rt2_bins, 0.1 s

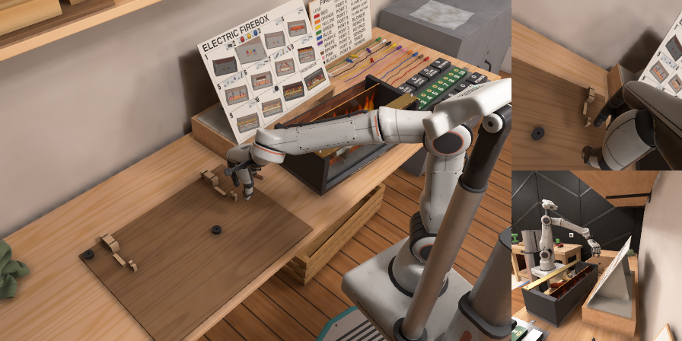R 515 321 150, -1 0 -100, 100 -9 -1, 24, tips 22 34 177, 22 98 178, 9 62 105, -14 57 94, -30 55 85. Base. Camera -391 853 1199, 62 -40 -68, -54 -84 0

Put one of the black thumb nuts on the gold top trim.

0 127 145 119 129 129 126 210 128 128 128 128 128 128 128 128 128 128 128 128 128 128 128 128 128 128
